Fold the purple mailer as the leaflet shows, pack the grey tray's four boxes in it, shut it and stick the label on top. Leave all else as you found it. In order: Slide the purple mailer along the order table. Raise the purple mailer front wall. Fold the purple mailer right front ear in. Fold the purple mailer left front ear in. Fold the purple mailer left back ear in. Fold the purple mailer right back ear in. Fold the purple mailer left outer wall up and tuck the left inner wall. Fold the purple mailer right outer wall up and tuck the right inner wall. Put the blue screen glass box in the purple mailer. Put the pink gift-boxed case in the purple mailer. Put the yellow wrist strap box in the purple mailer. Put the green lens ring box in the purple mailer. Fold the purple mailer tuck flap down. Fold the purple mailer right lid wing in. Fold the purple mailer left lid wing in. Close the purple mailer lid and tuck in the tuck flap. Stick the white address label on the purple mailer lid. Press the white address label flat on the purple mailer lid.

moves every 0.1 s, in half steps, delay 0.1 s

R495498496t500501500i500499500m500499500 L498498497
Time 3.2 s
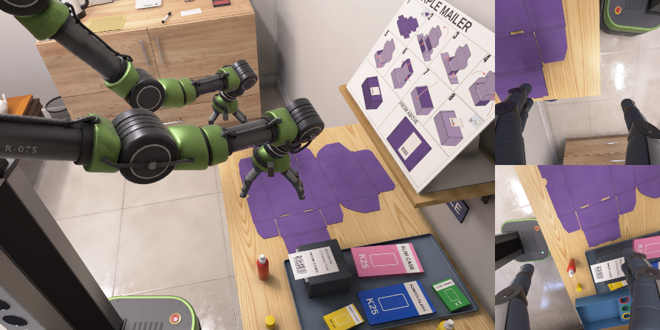C543 R500681413500600500600500496126t500425646i512574647m488574647e444603372 L465713520500600500400500504126t500575645i512426647m488426647e414635470

R497502500498504494500t500509500i500491500m500491500 L504496492502496493500
R500508507495512486500t500512500i500488500m500488500 L511492482506490481500
R496526511491520474500t500511500i500489500m500489500 L526492454511480465500
R483548510490524463500t500510499i500490499m500490499 L541496420513470451500
R463558500491522457500t500511500i500489500m500489500 L554500388511460447500
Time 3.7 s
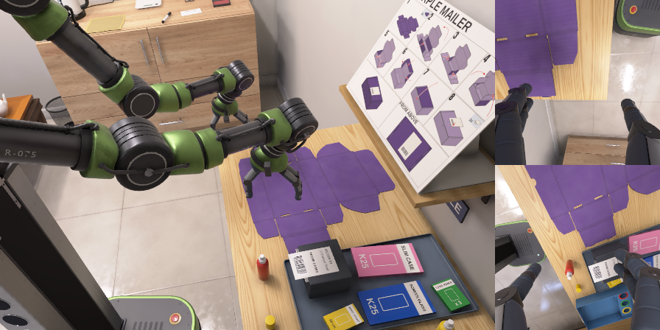C543 R500685414512599495598487487104t500439646i512560647m488560647e437611371 L469712514517598506402517494126t500575645i512426647m488426647e406640463

R445554486494518458500t500511500i500489500m500489500 L560500369506456454500
R427542469496510461500t500512500i500488500m500488500 L560498359500452466500
R412530455497504462500t500511500i500489500m500489500 L558496356492452476500
R399518447497498465500t500511500i500489500m500489500 L557492354487452485500
R389508440496494468500t500511500i500488500m500488500 L554488354484454492500
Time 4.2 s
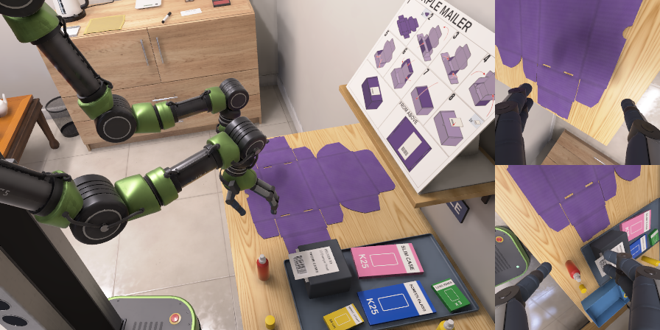C543 R485694408540591489589459481071t500456646i512543647m488543647e409636359 L483712485537592517417540462126t500575645i512426647m488426647e397644451

R385502435497492472500t500512500i500488500m500488500 L554484354482454496500
R384498434498492474500t500512500i500488500m500488500 L552482355480454500500
R386494433498492477500t500512500i500488500m500488500 L551480353478454501500
R387492431496490478500t500504499i500497499m500497499 L548478353478454504500
R387490431497490480500t500513497i500490498m500490498 L548476353478454507500
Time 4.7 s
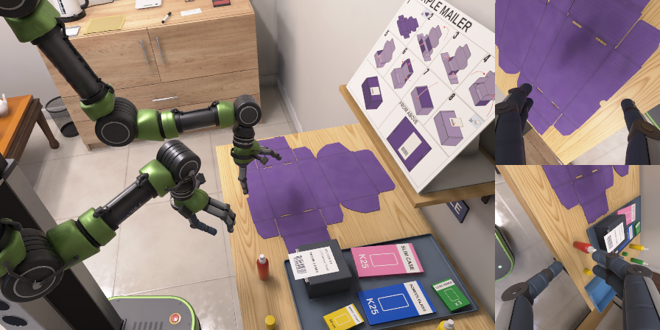C543 R461694394557581491580442487039t500472646i512527647m488527647e379646339 L494708454531594516436533430126t500575645i512426647m488426647e402643447

R389488430497488480500t500503499i500498499m500498499 L545478352478454507500
R389488430499488481500t500512497i500491498m500491498 L545476352478454507500
R389488430497488482500t500499501i500499501m500499501 L541478350478454507500
R401488436498488484500t500506499i500495500m500495500 L540478352477454509500
R420490449498490487500t500497502i500502501m500502501 L537480351477456509500
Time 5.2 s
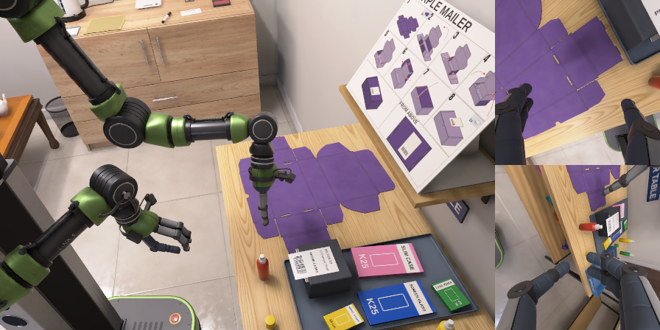C543 R437691379569572495572431495025t500479644i512522646m488522646e358643313 L504704422521597510464518409126t500575645i512426647m488426647e413640440

R450492465t500497502 L534480351480456510500
R474496485499496496500 L530482349480458510500
L525486365483462510500
Rt500499500 L517490391486470508500
R498500501 L509492428491480504500
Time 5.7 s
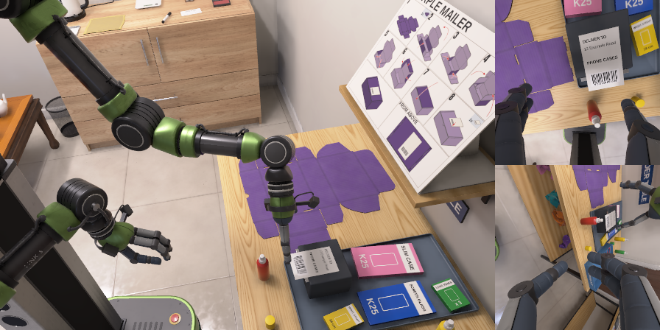C543 R431690375572569497569428498029t500477646i512523646m488523646e355640305 L510701391511599502492503400126t500575645i512426647m488426647e423634431

L503494463494490502500
hold
hold
hold
hold
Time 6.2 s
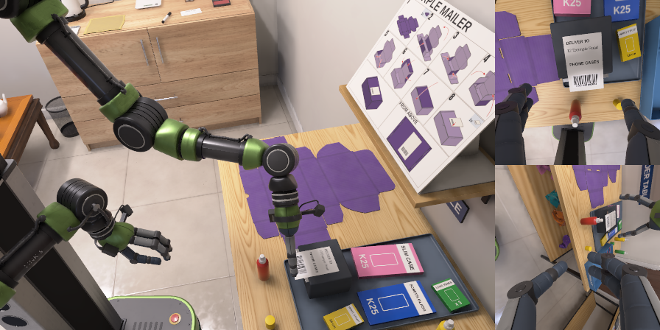C543 R431690375572569497569428498029t500476646i512523646m488523646e354640305 L510700386510600500496501400126t500575645i512426647m488426647e424633429

hold
hold
R494498502 L497498502
hold
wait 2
R498500501
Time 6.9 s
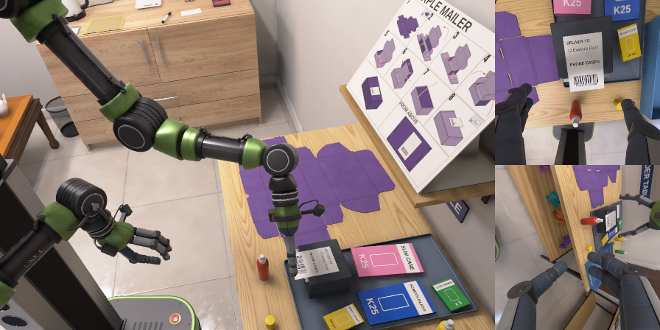C543 R431690375572569497569428498029t500476646i512523646m488523646e355640305 L510700386510600500496501400126t500575645i512426647m488426647e423633430

B501504502
B505513508
B510525516
B514538524
B517549530
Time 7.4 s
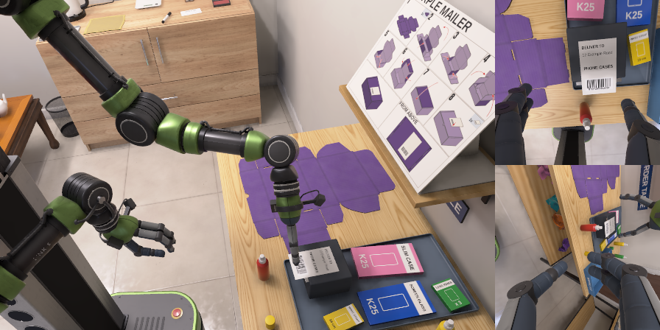C543 R435690386572569501569428500029t500476646i512523646m488523646e362640314 L514700401510599501500501400126t500575645i512426647m488426647e426633442

B519556534
B521560537
B521560538
B520558537
B518552533
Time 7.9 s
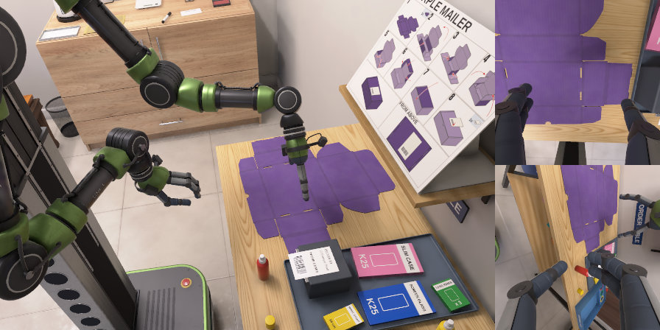C543 R446690429571570510569428510029t500476646i512523646m488523646e383640346 L522700454510600502514500401126t500575645i512426647m488426647e429633481

B515544528
B512534521
B508522514
hold
hold
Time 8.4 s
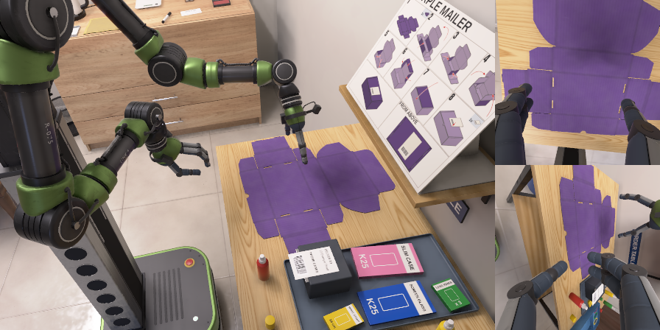C543 R449690452570570514568428515029t500476646i512523646m488523646e392640363 L523700482510600502521500402126t500575645i512426647m488426647e428633502

hold
R499504496 L498502497 B500501500
R499516506e502520506 L499518506e504516502
R500536510e500538503 L500538510e503534500
R499552508e500552500 L499554508e503550500
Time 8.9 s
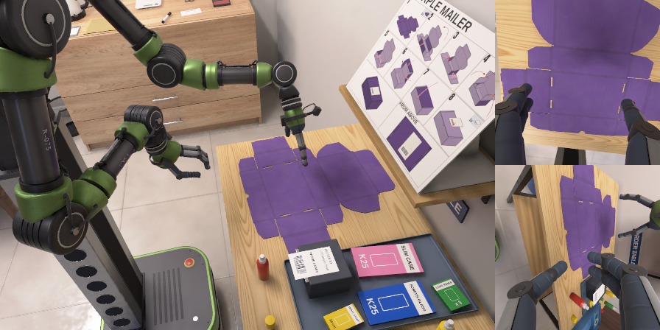C543 R448693450570569515568428515029t500476646i512523646m488523646e391642364 L523703480510599503520501402126t500575645i512426647m488426647e428636501

R498560501e500554500 L498558501e502554499
R496558495e500552500 L496556495e500552500
R496548495e500552500 L496546495e500552500
R498530497e500542500 L496530498e500542500
L498512501
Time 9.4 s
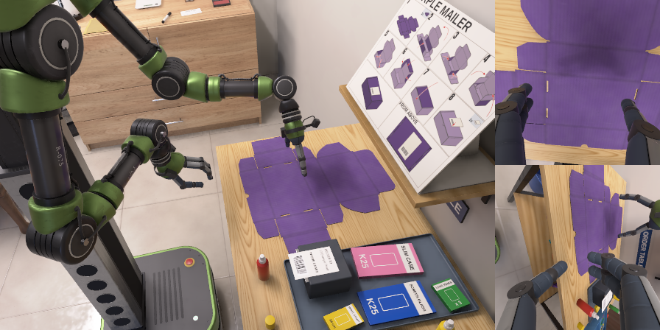C543 R448705450570569515568428515029t500476646i512523646m488523646e392653364 L523714480510600503520501402126t500575645i512426647m488426647e428647502

hold
R497500502
hold
hold
R497504500 L499504498
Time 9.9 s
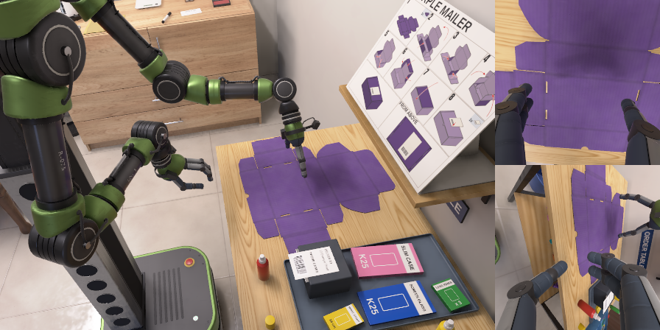C543 R448705450570569515568428515029t500476646i512523646m488523646e392654364 L523715481510600503520501402126t500575645i512426647m488426647e428648502

R497520500 L500532497498500507500
R497544500500500497500 L503564498497500512500
R499576498501500494500 L503582498496500515500
R498600497501500494500 L502580499498500514500
R496614495502500493500 L499562498
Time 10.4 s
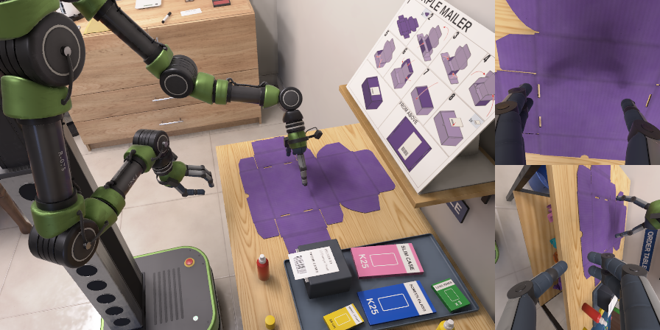C543 R448716450572568515566426514029t500476646i512523646m488523646e392654364 L524727480502600501520500402126t500575645i512426647m488426647e438641501

R495616496502500493500 L497544500
R498600497502500493500 L494530499
R499576498 L496522501
R500544500 L496516501
L494516502
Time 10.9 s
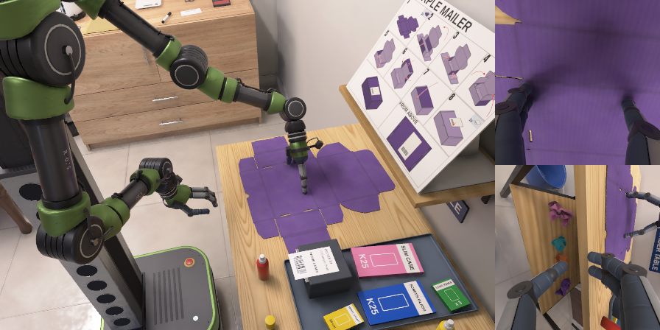C543 R448736450575564515563423513029t500476646i512523646m488523646e394656367 L524734480500600500520500402126t500576645i512425646m488425646e445636501

R500506500500500500500
hold
hold
Li500502501m500502501
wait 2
Lm500503501
R503500500 Lt500499500i500503501
R506500501
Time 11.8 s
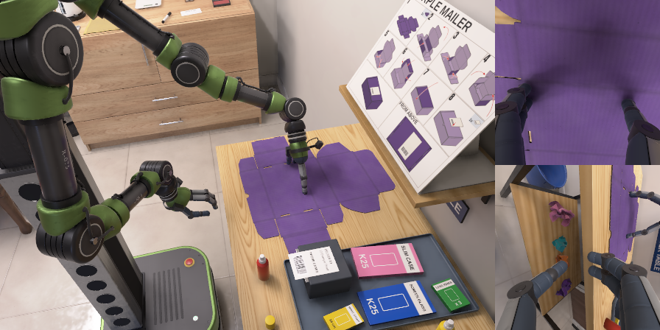C543 R448737450575564515563423513029t500476646i512523646m488523646e394656367 L524734480501600500520500402126t500576645i512425646m488425646e446635501

Lt500499501
Lt500498501
Lm500503502
Lt500498501i500503502
Li500504502m500504502
L488516501
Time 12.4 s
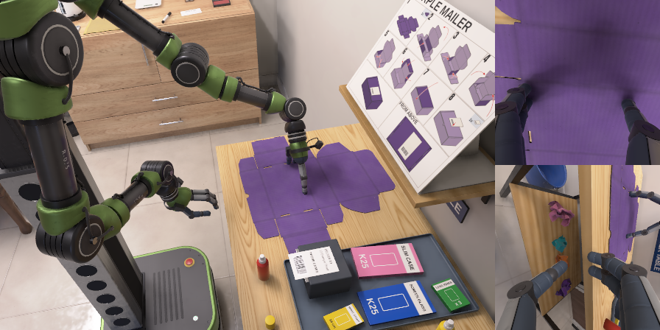C543 R449737450575564515563423513029t500476646i512523646m488523646e394656367 L524734480500600500520500402126t500575645i512425646m488425646e446635501

L477516499
L462516498
L444516494
L428516493500502503500
L420516492t500497501m500504501
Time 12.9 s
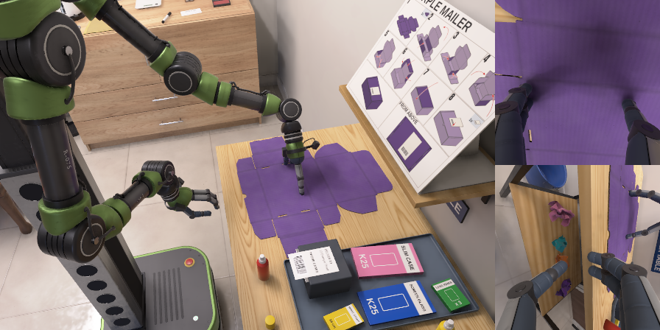C543 R449737450575564515563424513029t500476646i512523646m488523646e394656367 L518734479501600501520501402126t500576645i512426647m488426647e435644501

L420516492
L422516492500502503500t500496502
L425516493
L425516493
L424516494t500495502
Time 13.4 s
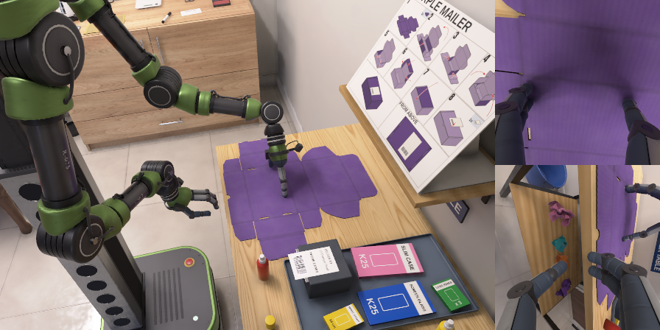C543 R449737450575564515563423513029t500476646i512523646m488523646e394656367 L505734477502600501519501402126t500577645i512426647m488426646e418653501

L424516494500502503500t500494502
L428516493
L438516496t500494503i500504501m500503502
L452514496t500494503
L467516499
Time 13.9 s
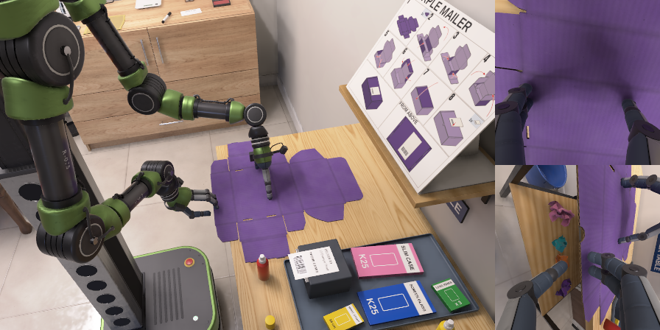C543 R449737450575564515563423513029t500476646i512523646m488523646e394656367 L493734476502600501518500402126t500576645i512426646m488426647e406658502

hold
Lt500494502
hold
hold
R519494516500508500500 L487520502
R537488527500514500500 L490522503
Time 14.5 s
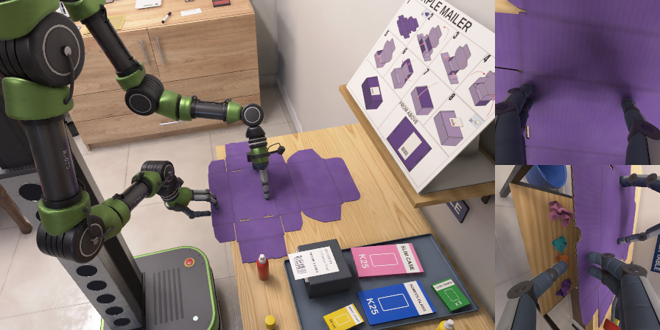C543 R450737450575564515563423513029t500476646i512523646m488523646e394656368 L493734476502600501518500402126t500575645i512426646m488425647e405658502

R537476527 L490522503i500503502
R522464513 L490522503
R514454505500502500500 Lt500494503m500505502
R515448504 Lm500505501
R528446504500500503500
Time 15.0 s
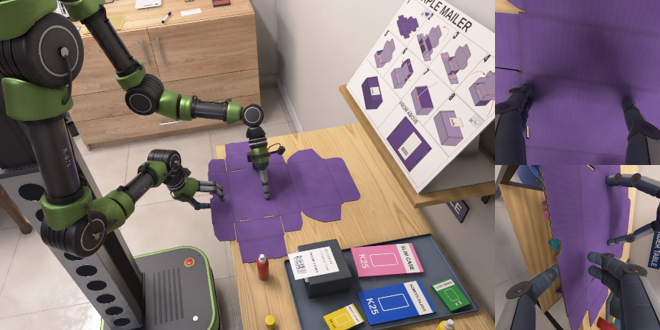C543 R455729453576565511564424509033t500473646i512523646m488523646e393657372 L493734476502600501519500402126t500575646i512426647m488425646e405658502

R540444508499500506500t500504499 Lt500493502
R552450509499500508500t500506498 L490524503501502504500i500504501m500506502
R560460511t500508498
R565474511t500510498 Lm500507503
R571484512t500512498
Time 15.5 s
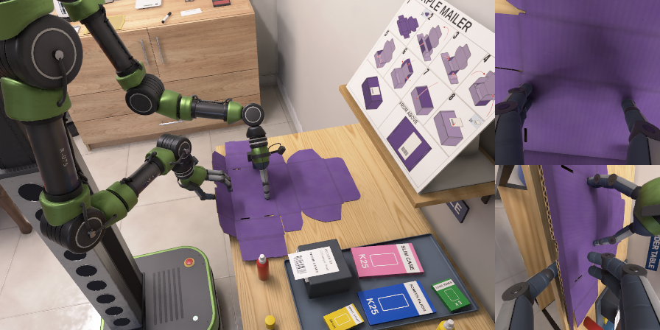C543 R464720454572568510568427510036t500470646i512523646m488523646e392658378 L493734476501600501518500402126t500575645i512426646m488425646e406657502

R568498512t500512498 Lm500507503
R563508511t500512497 Lt500493503m500507503
R555516511t500512497
R546522508t500510498 Lm500507503
R535524507t500506499
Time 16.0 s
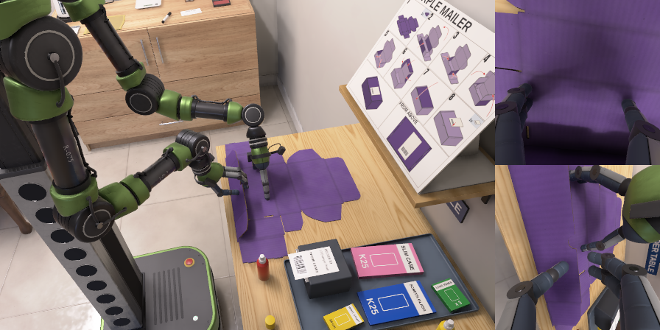C543 R476721456572568510567427510024t500481644i512523646m488523646e395660386 L493734476501600501519500402126t500576645i512426646m488426646e406657502

R522522503500500500500t500502500 Lm500507503
Rt500499501 Li500504502m500507503
R517512503t500497502 Lt500492504
R517510503t500495503
Rt500493504
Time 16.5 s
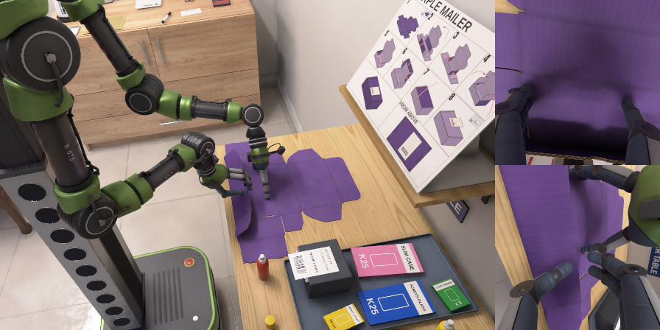C543 R477723456572569510568428510021t500484642i512523646m488523646e395660387 L493734476501600501519500402126t500575646i512426647m488426647e406657502

Rt500491504
Rt500489505
Rt500488505 Lt500492503
Rt500487505
Rt500486505
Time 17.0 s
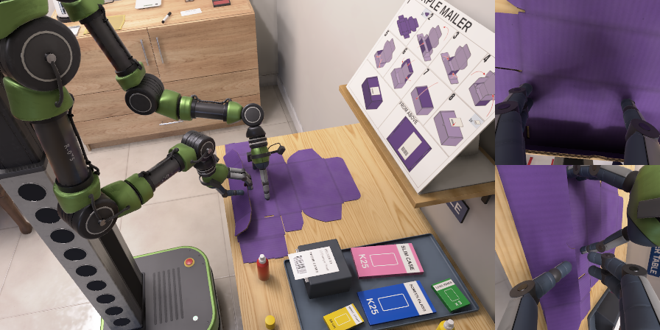C543 R478723456572569510568427510023t500482644i512523646m488523646e395660387 L493734476502600500519500402126t500575646i512426647m488426647e406657502

Rt500485505
Rt500484505 Lt500492502
Rt500483504
Rt500482504
Rt500481504
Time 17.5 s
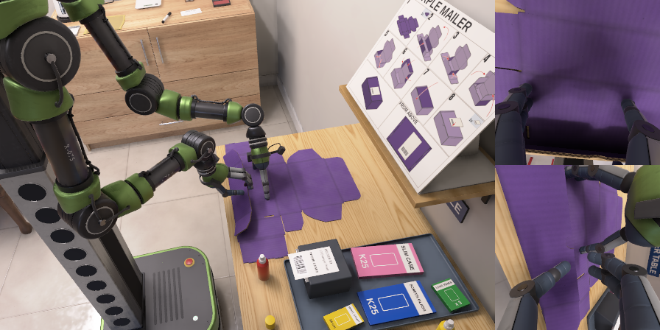C543 R478722456572569510568427510025t500481644i512523646m488523646e396660387 L493734476501600501519500402126t500575645i512426647m488426647e406657502

Rt500481504
Rt500480504
Rt500480504
Rt500479504
Rt500479504 Lm500508502
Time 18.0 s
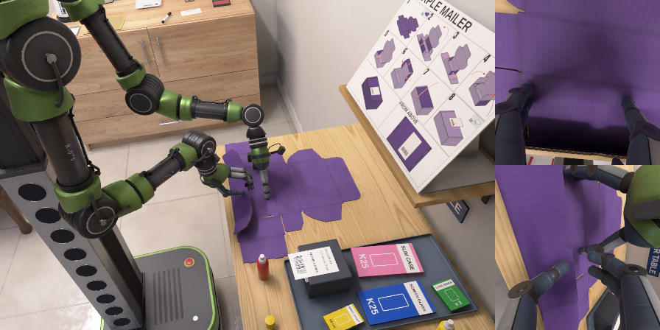C543 R479722457572568510568427510027t500479645i512523646m488523646e396660387 L493734476501600501519501402126t500575645i512426647m488426647e406657502

Rt500478504 Lt500492504
hold
Rt500478503 Lt500492504i500505501m500508503
Rt500477503
hold
Rt500477503
R504516502t500477503
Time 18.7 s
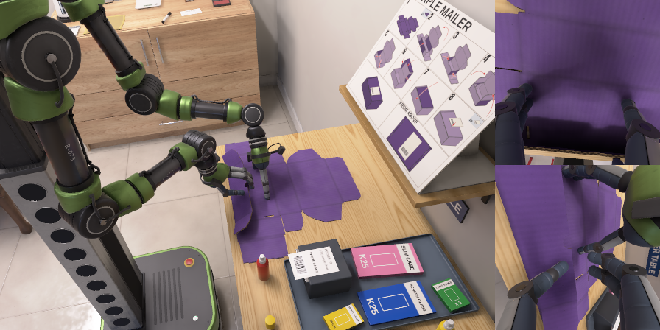C543 R479722457572568510568427510028t500478645i512523646m488523646e396660387 L493734476501600500519500402126t500576646i512426646m488426646e406657502

R500508500498500501500t500476503 Li500504502
R494494499498500504500
R485476496499500508500
R475460496498500514500t500485502
R462444496499500518500t500495501 Li500504502
R452440486498504524500t500493498i500503500m500503500
